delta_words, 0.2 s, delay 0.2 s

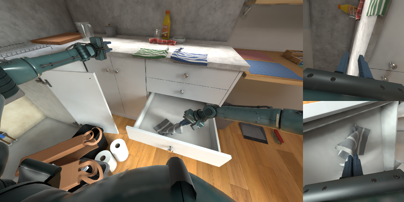R 195 535 380, -44 86 27, -79 -51 33, 3. L -265 169 703, 31 8 95, -4 100 -7, 26. Base. Head 12 42. Camera 1142, 0 67 74, 100 0 0

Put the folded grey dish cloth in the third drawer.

R right 28 down 28 near 9 tipaway 0 close 2 L right 0 B500500500 E501500
